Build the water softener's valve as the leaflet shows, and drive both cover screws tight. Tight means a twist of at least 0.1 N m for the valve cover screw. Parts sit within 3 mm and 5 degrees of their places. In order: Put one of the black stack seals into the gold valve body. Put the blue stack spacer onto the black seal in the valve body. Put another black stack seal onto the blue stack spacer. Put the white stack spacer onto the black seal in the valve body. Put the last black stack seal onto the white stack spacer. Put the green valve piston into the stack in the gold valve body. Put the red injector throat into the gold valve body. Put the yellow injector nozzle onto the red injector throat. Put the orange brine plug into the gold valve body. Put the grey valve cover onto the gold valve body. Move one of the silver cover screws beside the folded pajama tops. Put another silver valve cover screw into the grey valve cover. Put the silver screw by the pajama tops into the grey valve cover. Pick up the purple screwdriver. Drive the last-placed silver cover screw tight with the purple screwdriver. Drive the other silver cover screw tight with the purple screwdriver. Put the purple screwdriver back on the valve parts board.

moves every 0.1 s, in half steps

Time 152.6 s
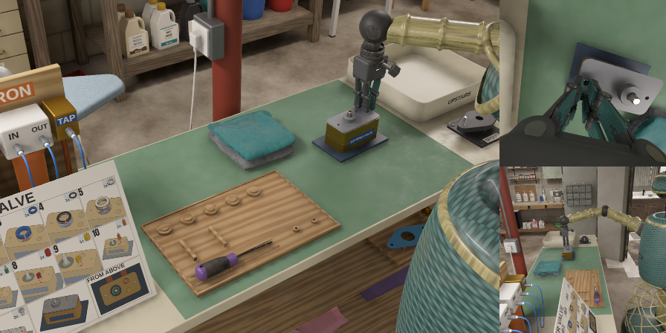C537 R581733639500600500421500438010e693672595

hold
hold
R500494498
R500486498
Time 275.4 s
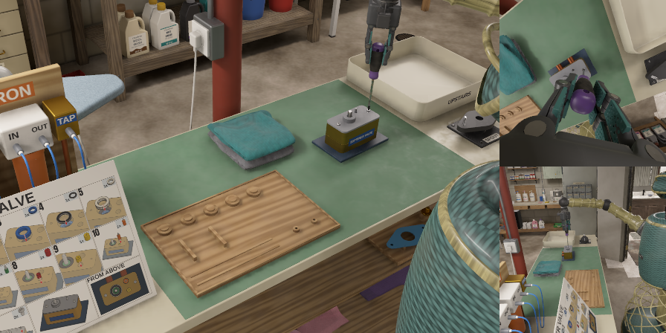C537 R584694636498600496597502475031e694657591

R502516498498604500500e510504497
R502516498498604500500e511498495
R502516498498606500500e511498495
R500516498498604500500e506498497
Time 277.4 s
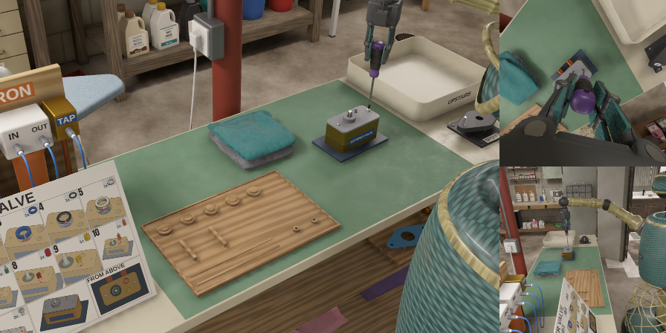C537 R584692637498600496597501476031e694656591

R496496498500394500500
R498498500498394500500
R496496500498396500500e485508509
R496496498500396500500
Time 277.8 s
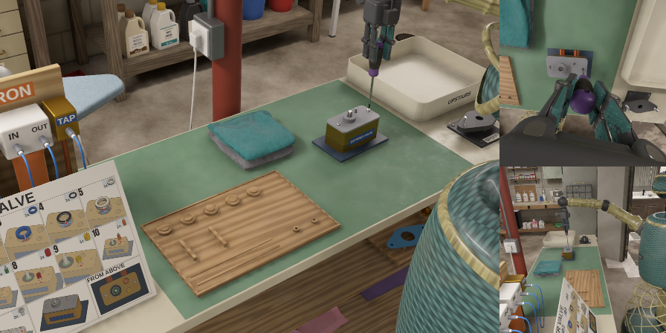C537 R584692637501600495586501551031e691658593

R496498498500394500500
R498498498500394500500
R498496498500396500500
R498496498500394500500e498510504
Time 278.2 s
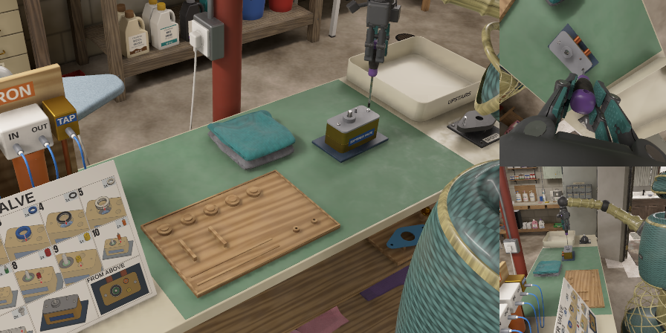C537 R583692637504600498525501597031e690659593

R500496496500396500500
R500496496498396498500
R500496496498394498500
R498496498500394500500e504512502
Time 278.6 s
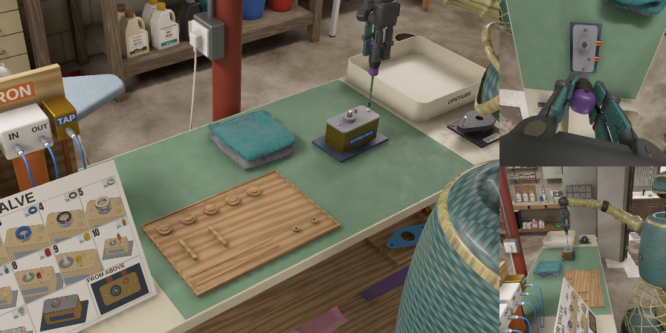C537 R583691636505600502449501586031e690660594

R500498498500396500500
R502498498498396500500
R502498498498394500500
R500498498500394500500e510514499
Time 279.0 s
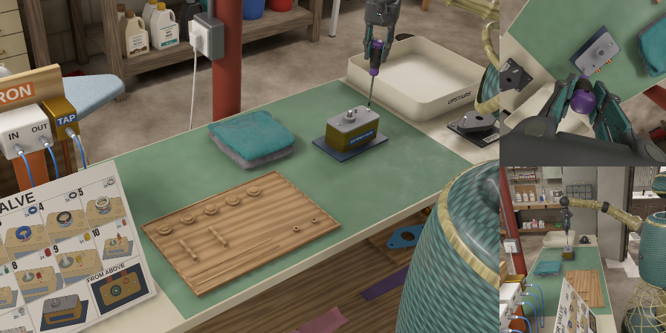C537 R584691636502600504403501525031e692662594

R500498498500422500500
R500500498500464500500
hold
hold
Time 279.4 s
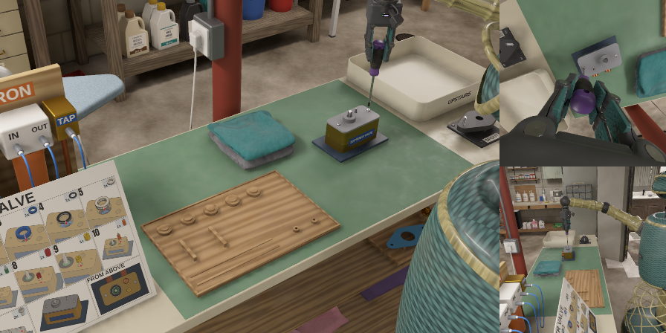C537 R584691636500600505400500500031e693664594

hold
hold
R498502498
R499506494
R501510494
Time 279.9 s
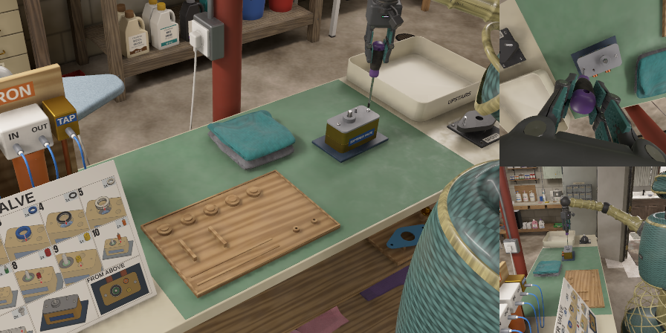C537 R584692636500600505400500500031e693664594

R500510498
R498510498498500500500
R498510498
R498510500500512500500
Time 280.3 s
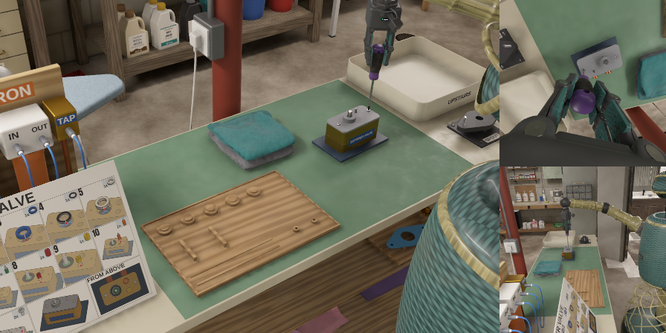C537 R584694635501600504400501501031e694665594

R500510500500530500500
R498512500500562500500
R498512500502588500500
R498512500500600500500e496500502
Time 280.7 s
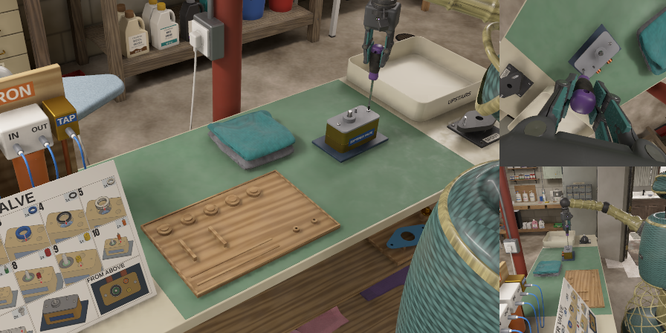C537 R584694635503600504413500549031e693663594

R500512502500604500500e496502502
R500512502500606500500e496500502
R500512502500604500500
R500512500500604500500
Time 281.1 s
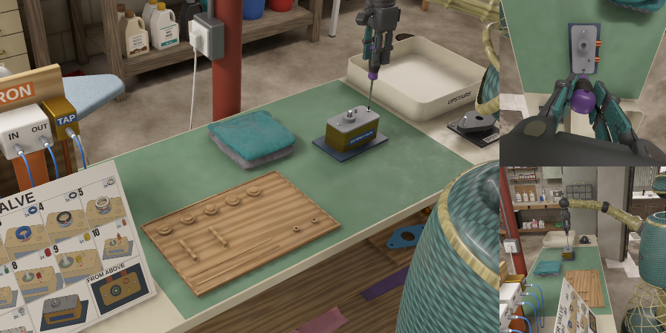C537 R584694635504600501471500596031e691662594

R500512500500604500500
R500512500500606500500
R500514502498608500500
R500514502498608500500e500502500
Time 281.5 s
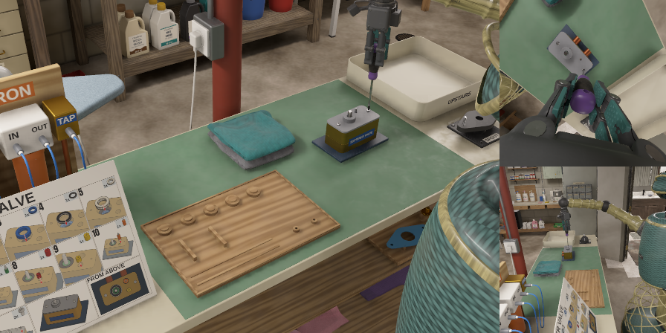C537 R584694636503600498547500589031e691660593

R500514502498606500500e502504500
R502514502498606500500e504500498
R502514500498606500500e506496497
R502514500498606500500e508500497
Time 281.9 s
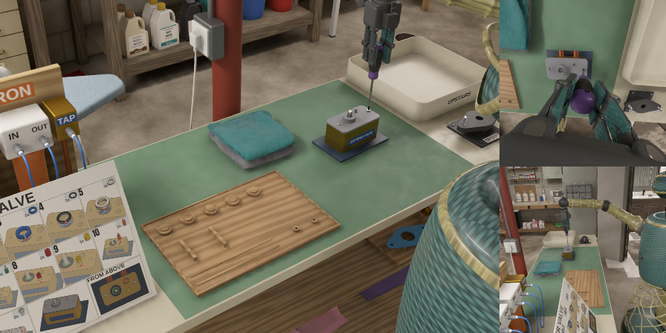C537 R584694636500600497592501540031e692659593

R500514500498604500500
R502514500498604500500
R502514500498604500500
R502514498498604500500
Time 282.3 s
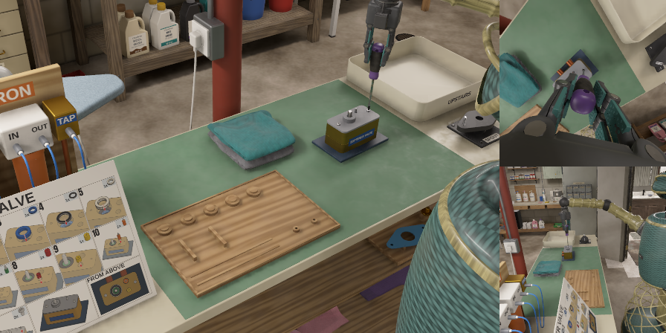C537 R584694636497600498590501456031e694658591

R502514498498604500500e508502497
R500514498498604500500
R500514498498604500500
R500514498498606500500
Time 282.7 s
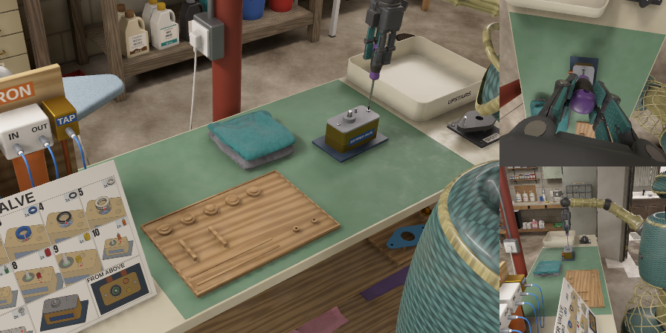C537 R584694636496600500535502406031e696656590

R500514498498602502500
R500514498498566502500
R500514500498526500500
hold
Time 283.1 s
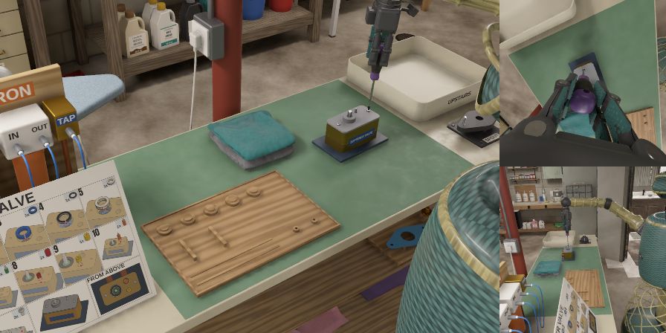C537 R584694635496600502496502400031e697654589

hold
R500504500498496500500e500510504
R500496500496486500500
R500494502496452500500
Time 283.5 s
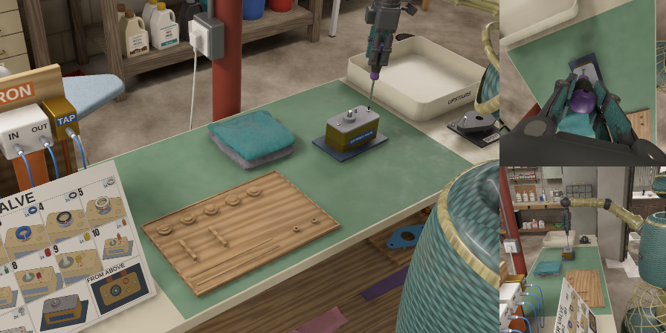C537 R584694636496600500505501400031e696655590

R500492500498418500500
R500494498500404500500
R498496500500400500500
R498498502498398500500e491512507
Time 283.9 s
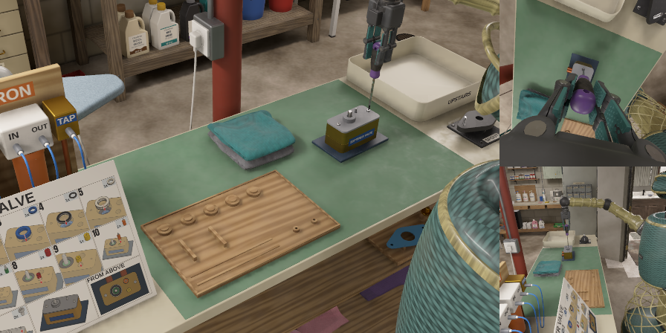C537 R584693636496600497569501428031e695656590

R498496502498396500500
R498498502500396500500
R496496500500396500500
R496496500500396500500e489508507
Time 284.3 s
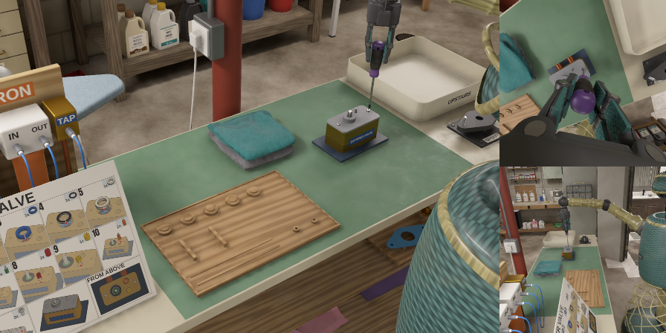C537 R584692637499600496600501496031e693657592

R496496500500394500500
R498498500500394500500
R496496498500396500500
R496496498500396500500e493510505
